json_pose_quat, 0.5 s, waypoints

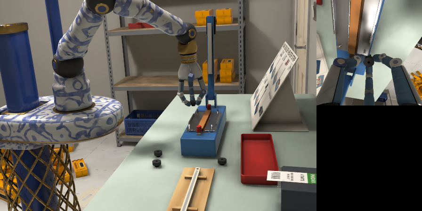R 500 86 985, 4 5 -100, -96 28 -2, 21, tips 0 -20 146, 16 9 146, -15 8 146. Base. Camera 763 -1236 1367, -28 92 -28, 96 27 -7
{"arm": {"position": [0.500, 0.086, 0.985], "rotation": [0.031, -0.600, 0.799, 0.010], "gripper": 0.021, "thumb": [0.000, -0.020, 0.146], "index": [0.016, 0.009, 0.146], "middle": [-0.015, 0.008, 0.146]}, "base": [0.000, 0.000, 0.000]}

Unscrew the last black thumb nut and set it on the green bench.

{"arm": {"position": [0.429, 0.108, 0.985], "rotation": [0.024, -0.079, 0.997, -0.008], "gripper": 0.006, "thumb": [0.000, -0.011, 0.142], "index": [0.007, 0.002, 0.141], "middle": [-0.006, 0.001, 0.141]}}
